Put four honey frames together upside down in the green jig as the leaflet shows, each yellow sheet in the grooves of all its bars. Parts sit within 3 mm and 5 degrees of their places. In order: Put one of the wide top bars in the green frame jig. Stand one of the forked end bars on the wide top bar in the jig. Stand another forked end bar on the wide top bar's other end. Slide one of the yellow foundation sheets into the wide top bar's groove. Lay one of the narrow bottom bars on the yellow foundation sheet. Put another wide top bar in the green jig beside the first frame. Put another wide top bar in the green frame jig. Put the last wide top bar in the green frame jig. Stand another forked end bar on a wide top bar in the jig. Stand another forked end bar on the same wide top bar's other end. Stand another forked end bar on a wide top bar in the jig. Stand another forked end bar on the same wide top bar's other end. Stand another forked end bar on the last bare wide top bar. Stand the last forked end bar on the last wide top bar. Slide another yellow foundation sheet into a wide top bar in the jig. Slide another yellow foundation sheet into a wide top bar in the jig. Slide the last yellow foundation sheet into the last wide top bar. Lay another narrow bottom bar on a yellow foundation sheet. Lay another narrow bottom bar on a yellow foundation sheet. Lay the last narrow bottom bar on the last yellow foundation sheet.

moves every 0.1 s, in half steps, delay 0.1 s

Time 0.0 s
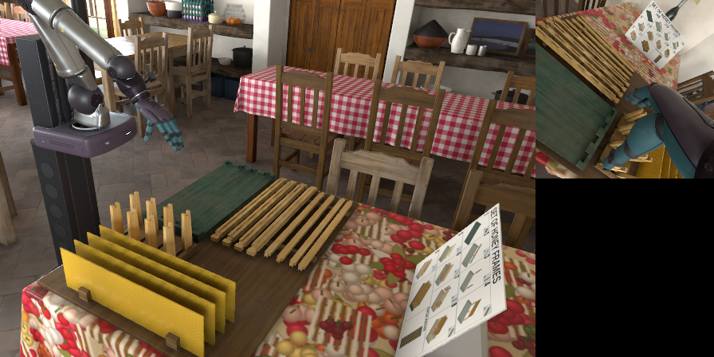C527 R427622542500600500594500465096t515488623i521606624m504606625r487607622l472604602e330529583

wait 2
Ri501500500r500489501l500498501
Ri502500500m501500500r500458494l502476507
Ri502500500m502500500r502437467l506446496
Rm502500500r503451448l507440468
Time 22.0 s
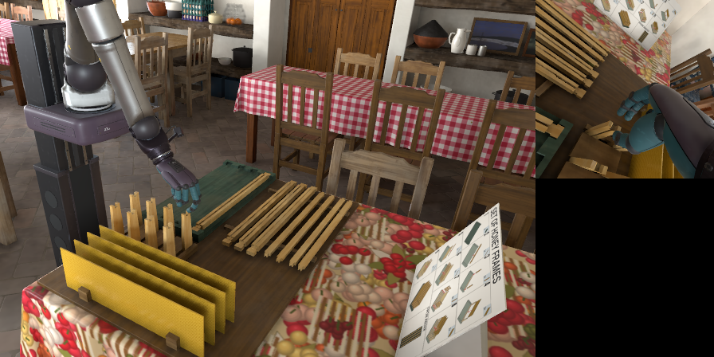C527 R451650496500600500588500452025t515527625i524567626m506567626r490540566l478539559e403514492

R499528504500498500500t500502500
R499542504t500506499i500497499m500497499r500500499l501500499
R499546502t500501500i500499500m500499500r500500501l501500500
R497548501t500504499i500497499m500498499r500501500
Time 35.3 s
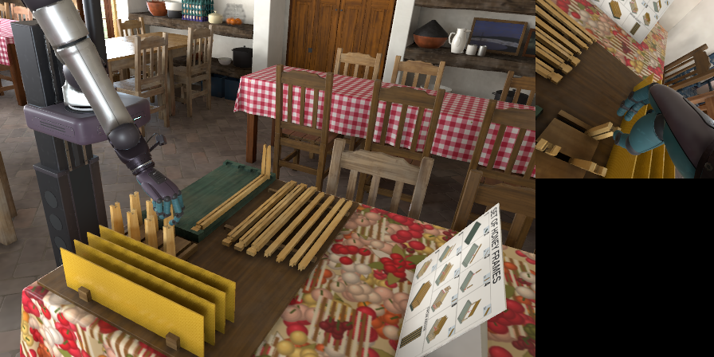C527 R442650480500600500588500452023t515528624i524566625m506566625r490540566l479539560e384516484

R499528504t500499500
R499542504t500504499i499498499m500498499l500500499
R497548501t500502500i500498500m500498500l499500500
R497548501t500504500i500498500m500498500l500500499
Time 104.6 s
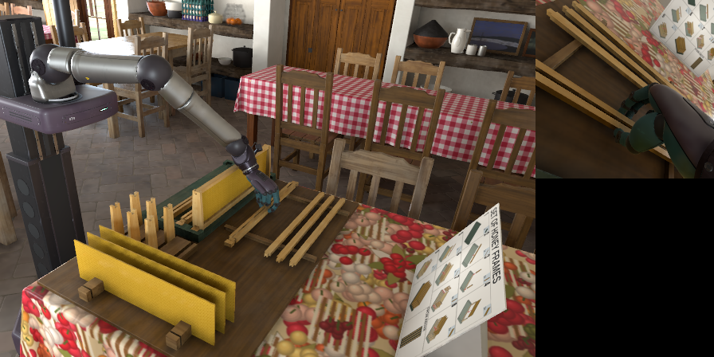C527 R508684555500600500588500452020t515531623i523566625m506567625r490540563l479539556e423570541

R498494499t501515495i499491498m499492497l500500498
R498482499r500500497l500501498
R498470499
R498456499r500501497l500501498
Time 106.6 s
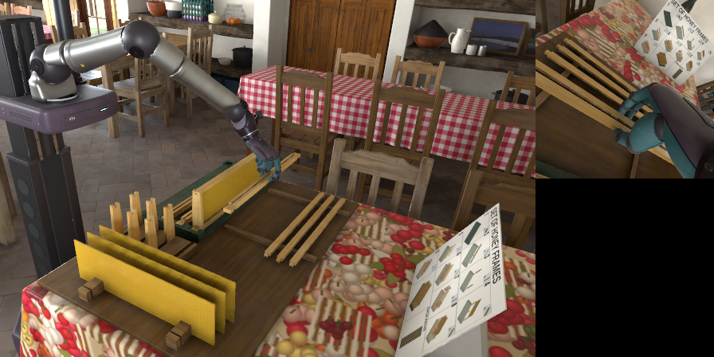C527 R507651555500600500587500452020t515531624i523566625m506566625r490543556l478542551e417546536

R412410539
R391448551
R376490557
R373520560500500500500
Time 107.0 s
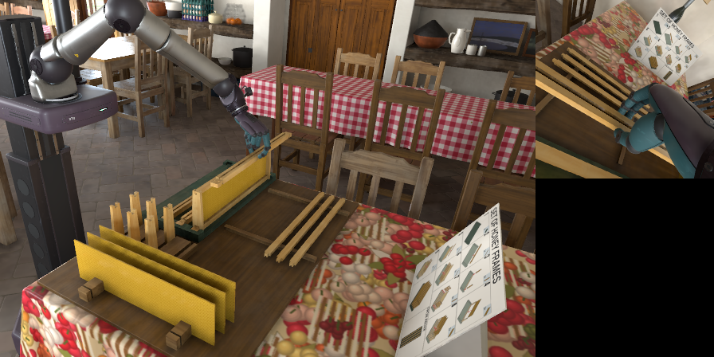C527 R495634561500600500588499452020t515531624i523566625m506566625r490543556l478542551e408530535

R376544559
R382560559
R387574556e524522518
R392584555
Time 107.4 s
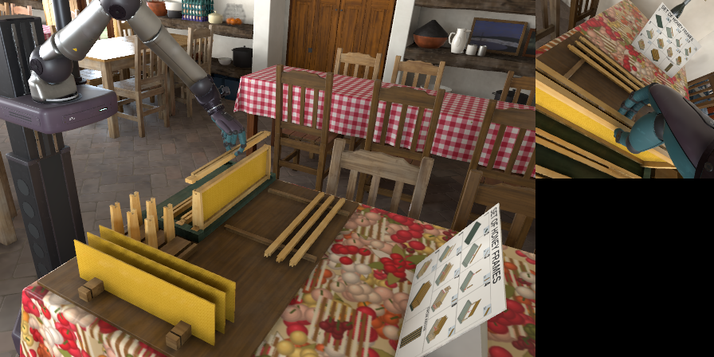C527 R474641572501600500588499452020t515531624i523566625m506566625r490543556l478542551e407525540

R397590553
R399592553
R399592551
R402592550e552584536
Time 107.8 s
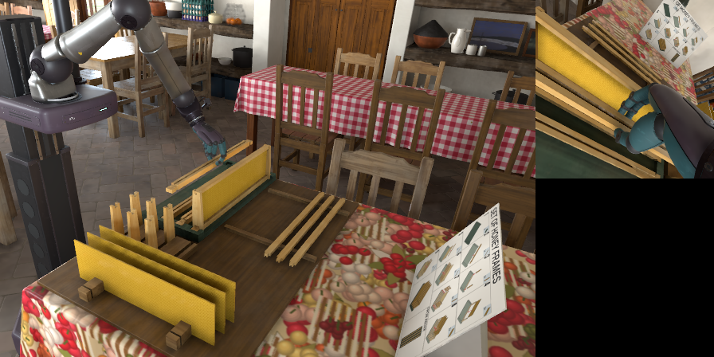C527 R457656581500600500587499452020t515531624i523566625m506566625r490543556l478542551e414534544

R409588546e548590534
R422584540
R447572527
R468556515
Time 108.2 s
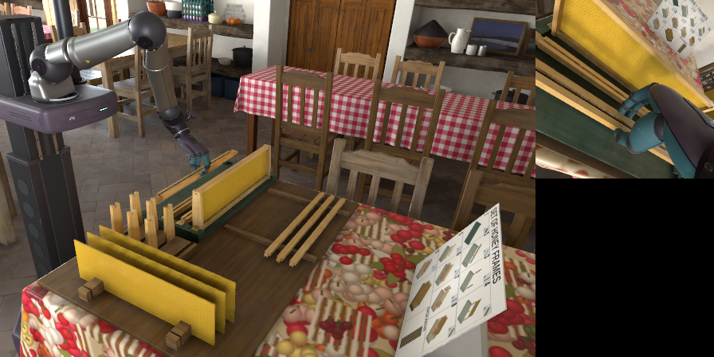C527 R445669587500600500588500452020t515531624i523566625m506566625r490543556l478542551e420545548

R488534505
hold
hold
hold
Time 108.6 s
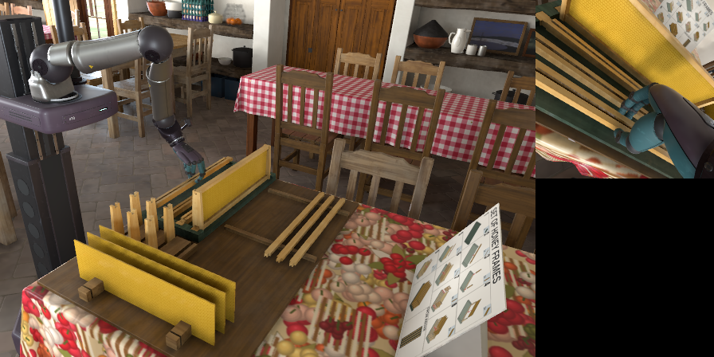C527 R441676589500600500588500452020t515531624i523566625m506566625r490543556l478542551e423553551

hold
R496500501498500499500
R495502503496500501500
R495506503494502500500
R497510501
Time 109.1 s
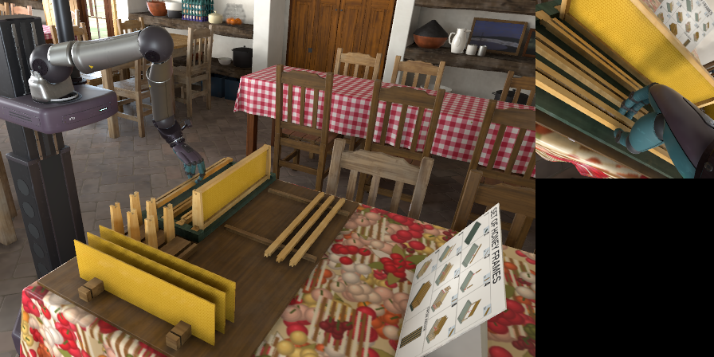C527 R441677589500600499588499452020t515531624i523566625m506566625r490543556l478542551e423553551

R499510502
R501508504
R500506506
R499506504
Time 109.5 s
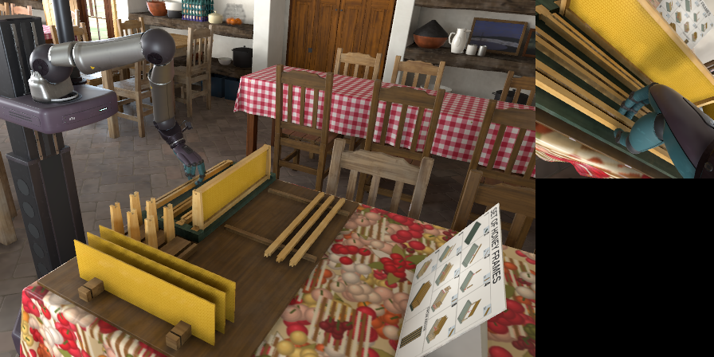C527 R441678590500600497587498451020t515531624i523566625m506566625r490543556l478542551e424555553

R499506502503500499500
R498506499
R498506499
R497508497503498499500
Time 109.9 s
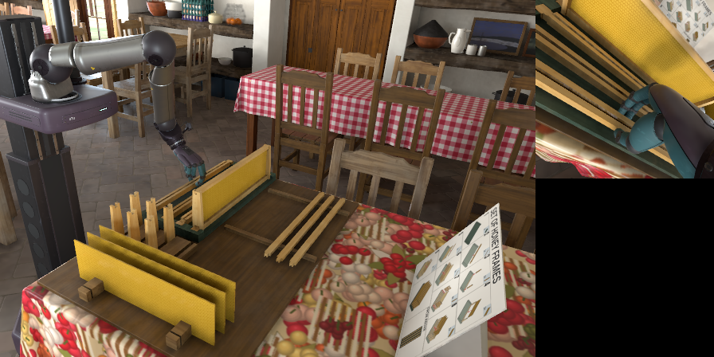C527 R441680590500600498587498451020t515531623i523566625m506566625r490543556l478542551e424556553

R497508497
R497510497
hold
R498504499
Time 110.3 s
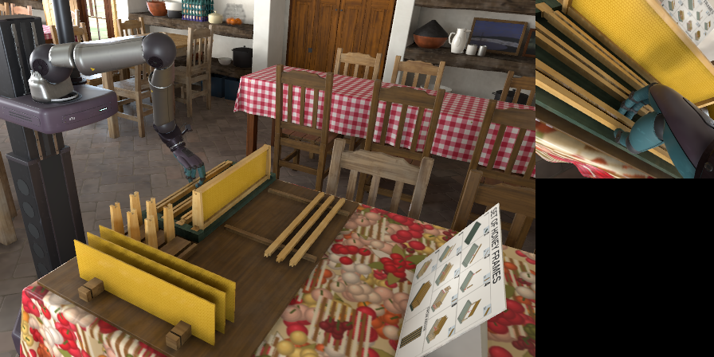C527 R441681590501600499587499451020t515531623i523566625m506566625r490543556l478542551e424557553

hold
Rt503515495
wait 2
Rt501508498i500496499m500496499
R498496499t499500500i499500500m500499500
R498494499t500498500i500502500m500502500
R496490499t500496500i500504500m500504500
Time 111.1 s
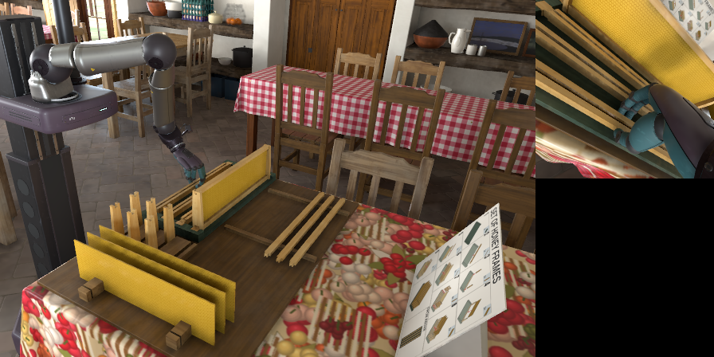C527 R441682590501600499587499452021t515530624i523567625m506567626r490543556l478542551e425558553

R496474499
R498452493i500501500m500501500r500499501l500500501
R501426471t500499500i500499500r500497503l501498503
R501408444t500499501i501500500r500497510l501497508e460406443
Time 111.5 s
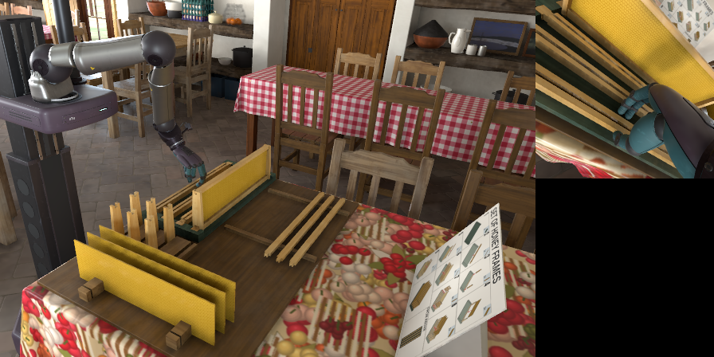C527 R441679590501600499587498451029t515527624i523570625m506570626r490543556l478542551e424555553

R502398416t500503500i500499500m500497499r500499508
R500400397502500501500t500501500i500497500r500500506
R498410384t500505499m500497499r500500501
R496420377t500499500m500499500r500500501
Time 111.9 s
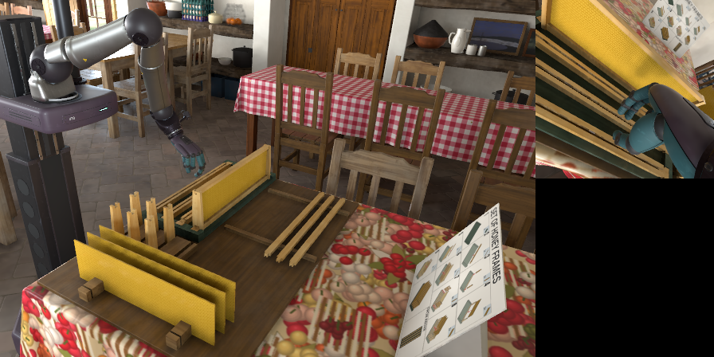C527 R442662577501600499587499452025t515528624i523568625m506567625r490540566l479539559e412534539

R494434370t500503500m500499500r500500499e405414425
R492446363t500498501m500501501r500500501e404428427
R489460358t500503500i500498500m500499500r500500499e407444430
R486472355t500498500i501500500m500500501r500500501e412454436
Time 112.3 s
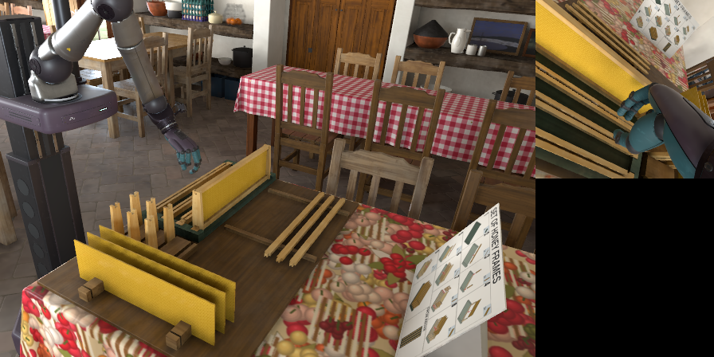C527 R441652558501600499587499452022t515529624i523566625m506567625r490540566l479539559e401523530

R486480355i500501500e415466439
R487482353500498500500i500501500e416474441
R485484352e419480446
R484484354m500500499e423484452
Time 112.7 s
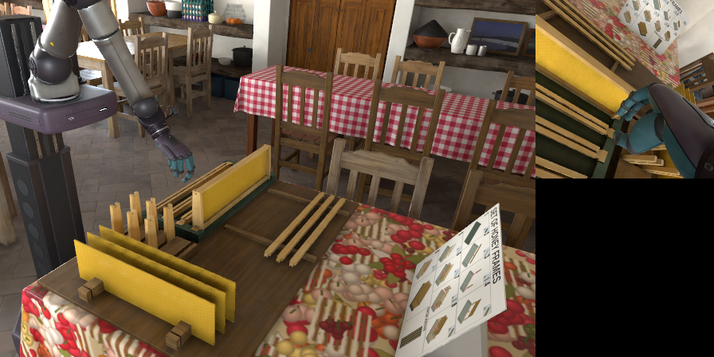C527 R440648532501600500588499452024t515527624i524567625m506567626r490540566l479539559e383516518

R484486356e428492456
R486490367500500500500e438500457
R488510400e460518455
R493528439e483532456
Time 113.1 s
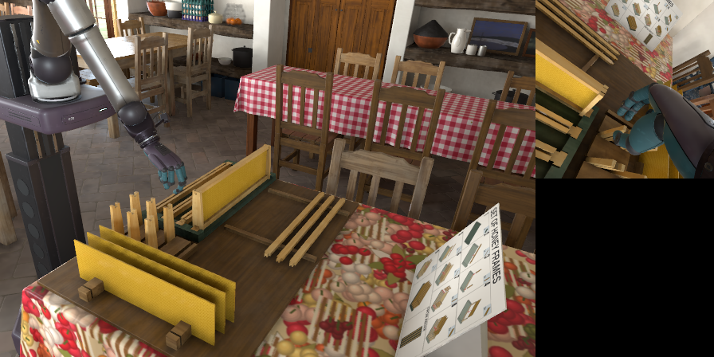C527 R438646512500600500588499452024t515527624i524567625m506567625r490540566l479539559e375515512

R496528473e498530468
R499518491500500500500e501518484
Re502506494
hold
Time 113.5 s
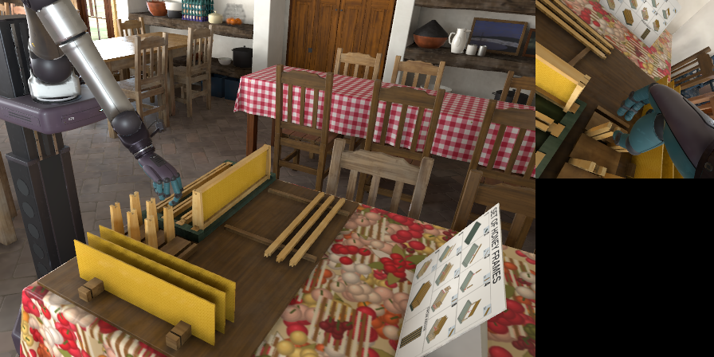C527 R437650504500600500588500453024t515527624i524567625m506567625r490540566l479539559e372519507

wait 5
R499498502
hold
hold
hold
R497514501
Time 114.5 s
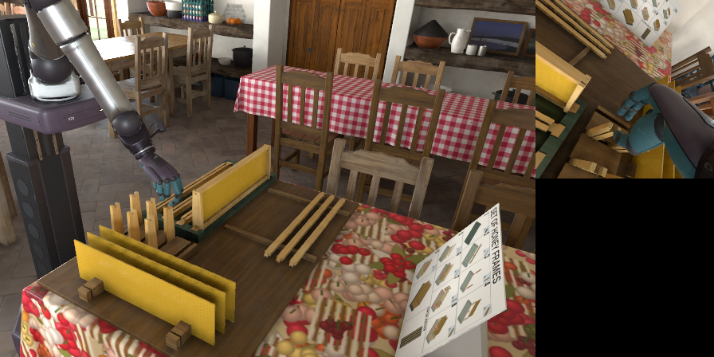C527 R437650504500600500588500453024t515527624i524567625m506567625r490540566l479539559e373519507

R497528501500502500500t500504500i500498500m500498500r500500499
R497542501t500501500
R497548501t500504499i500498499
R497548501t500499500i500501500m500501500
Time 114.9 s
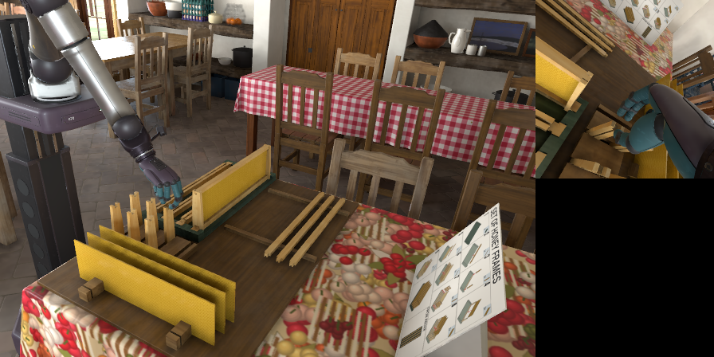C527 R437654504500600500588500452021t515529624i524565625m506565625r490540566l479539559e374523505

R497544501t500504499i500498499m500498499
R497532501t500502501i500497501m500496501r500500501
Rm500496501
R498508499t500502501i500497501m500496501
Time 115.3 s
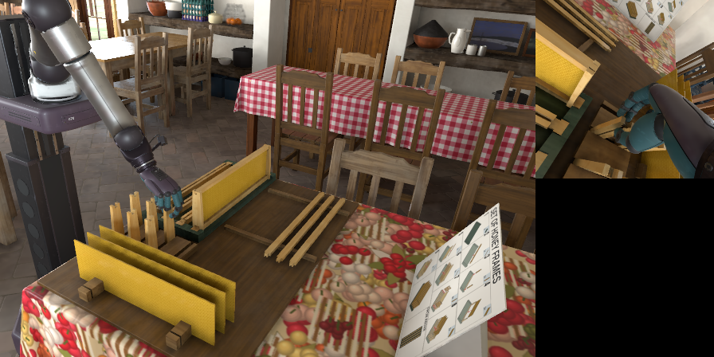C527 R437661504500600500588500452016t515532624i524563625m506563625r490540566l479539559e376530501

R498504499t500504500i500494500m500494500
Rt500505500i500494500m500494500
R499496502t500505500i500493500m500494500
R499484502t500500499m500499499
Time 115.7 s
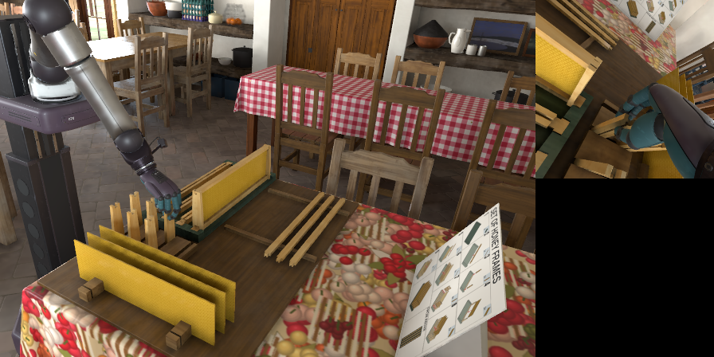C527 R437662504500600500588500452007t515535625i524557626m506557626r490540566l479539559e376531500

R499470502t500508497i499496498m500496497r500500499
R497458501t501515495i498495497m500494496r500500497l500501498
R497450501t502520493i498493496m499492496l501500497e484454524
R497450501r500500497l501501497e483456526
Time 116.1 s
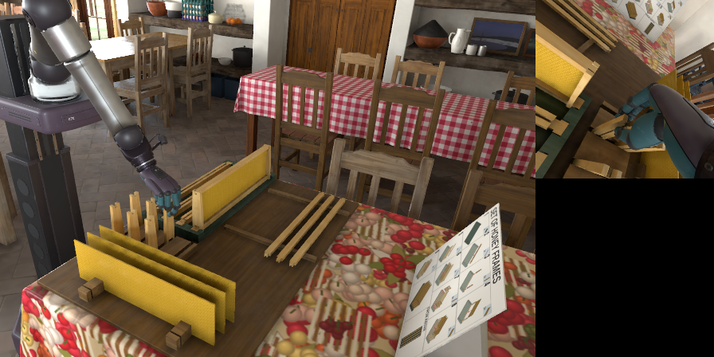C527 R437659504500600500588500452006t515535624i524555626m506556625r490540565l479539559e376527502

R497456501r500500497l501501498e486460525
R500468500t502517494r500500497l500500498e492472518
Ri498491497r500500497l500500498
hold
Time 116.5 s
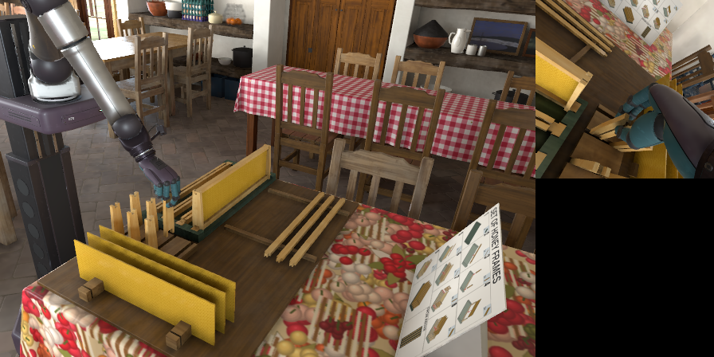C527 R437652504500600500588500452005t515536624i524556625m506556625r490540561l479540555e373521506

Rr500501497l500501498
hold
hold
R506490521500492500500r500501498l500501498
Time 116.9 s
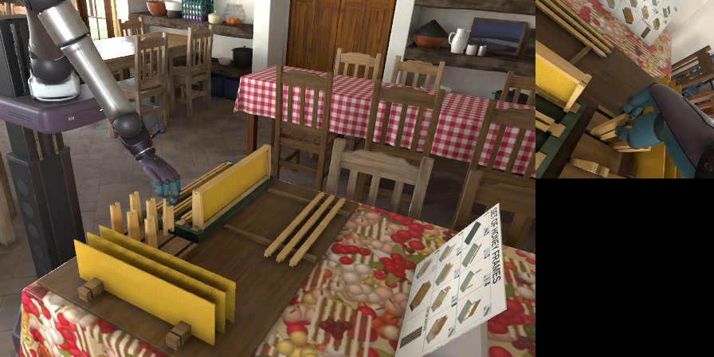C527 R437651504500600500588500452005t515536624i523556626m505556625r490541558l479541553e373520506

R515480545500482500500
R531468579500468500500
R542466604500460500500r499502499
R553470620501454498500
